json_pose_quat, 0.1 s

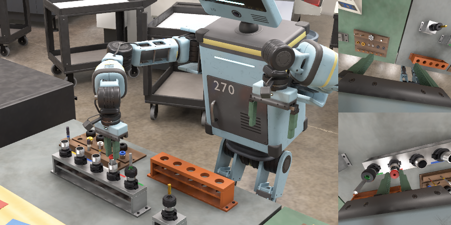R 564 -171 177, -2 0 -100, 1 -100 0, 24. L 457 357 401, 0 0 -100, 0 -100 0, 110. Base. Camera 1644 998 1021, -70 -59 -40, -65 76 0
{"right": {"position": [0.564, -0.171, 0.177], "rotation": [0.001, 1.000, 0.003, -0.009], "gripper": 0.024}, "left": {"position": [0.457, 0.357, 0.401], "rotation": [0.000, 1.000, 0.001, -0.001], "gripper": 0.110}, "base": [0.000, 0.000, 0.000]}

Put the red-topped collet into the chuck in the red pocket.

{"right": {"position": [0.564, -0.171, 0.160], "rotation": [0.001, 1.000, 0.002, -0.008], "gripper": 0.000}}
